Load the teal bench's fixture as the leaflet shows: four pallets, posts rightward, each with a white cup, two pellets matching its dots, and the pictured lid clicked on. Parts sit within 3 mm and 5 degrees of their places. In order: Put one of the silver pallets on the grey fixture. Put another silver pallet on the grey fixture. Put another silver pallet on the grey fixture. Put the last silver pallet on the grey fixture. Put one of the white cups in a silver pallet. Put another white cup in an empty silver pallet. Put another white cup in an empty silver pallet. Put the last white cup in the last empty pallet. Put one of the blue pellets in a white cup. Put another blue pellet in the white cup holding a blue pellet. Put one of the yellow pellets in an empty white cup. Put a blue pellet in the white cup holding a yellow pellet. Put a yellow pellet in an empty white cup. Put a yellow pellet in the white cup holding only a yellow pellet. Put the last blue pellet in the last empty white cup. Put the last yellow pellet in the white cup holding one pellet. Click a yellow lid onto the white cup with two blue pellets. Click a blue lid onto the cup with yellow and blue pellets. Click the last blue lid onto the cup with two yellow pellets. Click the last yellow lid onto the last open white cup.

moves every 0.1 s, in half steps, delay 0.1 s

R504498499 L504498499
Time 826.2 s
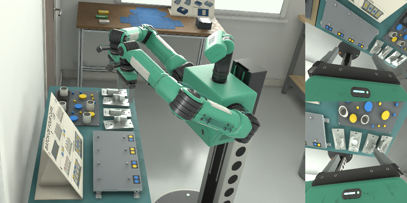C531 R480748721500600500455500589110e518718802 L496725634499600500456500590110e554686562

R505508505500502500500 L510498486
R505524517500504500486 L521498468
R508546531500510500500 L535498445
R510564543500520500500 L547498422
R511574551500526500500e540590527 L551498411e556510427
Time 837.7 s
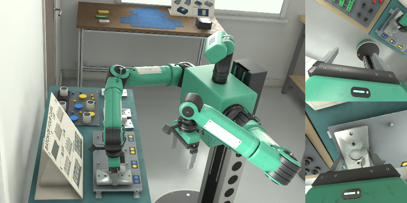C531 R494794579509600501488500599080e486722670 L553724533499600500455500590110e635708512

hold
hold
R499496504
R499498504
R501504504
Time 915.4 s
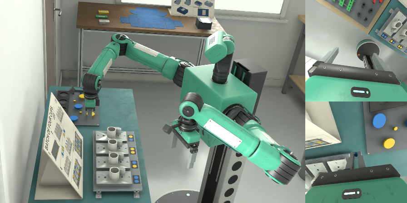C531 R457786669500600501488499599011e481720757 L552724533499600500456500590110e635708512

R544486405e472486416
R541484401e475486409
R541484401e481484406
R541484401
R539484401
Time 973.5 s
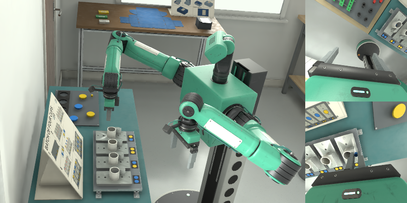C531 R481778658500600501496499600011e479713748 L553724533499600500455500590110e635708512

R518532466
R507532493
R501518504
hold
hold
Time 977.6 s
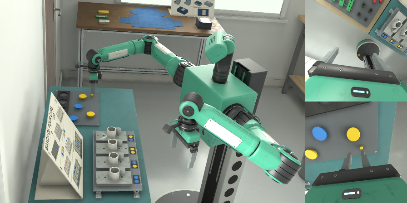C531 R448796758501600499488501599029e526737808 L552724534499600500455500590110e635708512

R499522506
R502506502
hold
hold
hold
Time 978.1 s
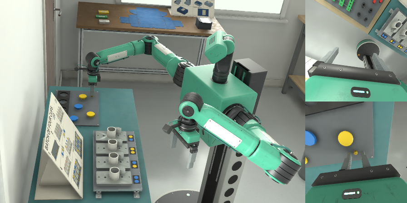C531 R448800760500600500488500599029e526737808 L552724534499600500456500590110e635708512

hold
R502496498
R503496495
hold
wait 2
R502512500
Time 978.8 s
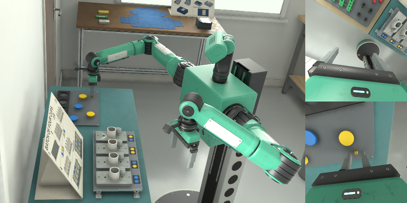C531 R448800759500600500488500599029e526737808 L552724533499600500456500590110e635708512

R502522500
R502516500
R502506502
hold
hold
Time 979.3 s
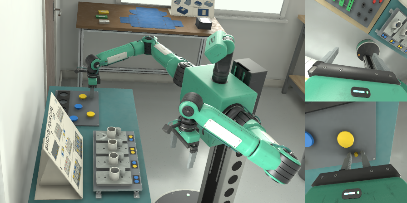C531 R448804759500600500488500599029e526737808 L552724533499600500455500590110e635708512

R502496500500500500471
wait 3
R502498500
hold
hold
R503478495
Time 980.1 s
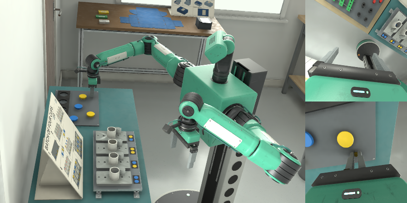C531 R448804759500600500488500599011e526737808 L552724533499600500455500590110e635708512

R507456484
R518452454
R527456424
R532464409
R534474406
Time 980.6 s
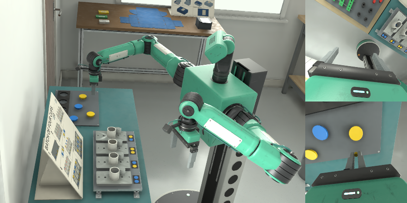C531 R452794747500600500488499599011e522736806 L552724534499600500455500590110e635708512

R535478404e459480475 Le500500500
R535480404e454474470
R535478404e451474464
R537482404e448474459
R535478404
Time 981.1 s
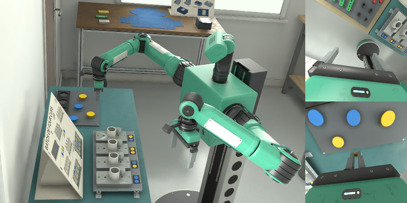C531 R461788720500600501488499599011e509729797 L552724533499600500455500590110e635708512

R535478404
R535480404
R534480406
R536480406e447466432
R535478404
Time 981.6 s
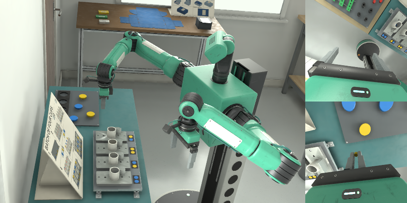C531 R470783693500600501488499599011e494721780 L552724533499600500456500590110e635708512

R533478404
R534480406
R534482408e460472414
R535488410e463476411
R530506421e469488420
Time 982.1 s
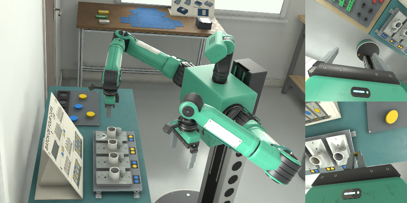C531 R479778667500600501488499599011e482714756 L552724533499600500456500590110e635707512

R523524439e476500433
R513532469e485510464
R505530493e493512485
R503518504
hold
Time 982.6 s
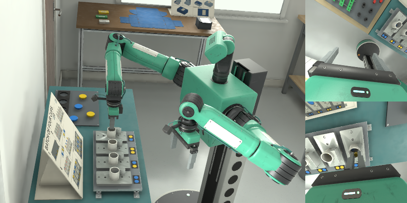C531 R483784655500600501488499599011e478715746 L553724533499600500456500590110e635708512

R500498502
hold
hold
hold
R501498504
R501498506
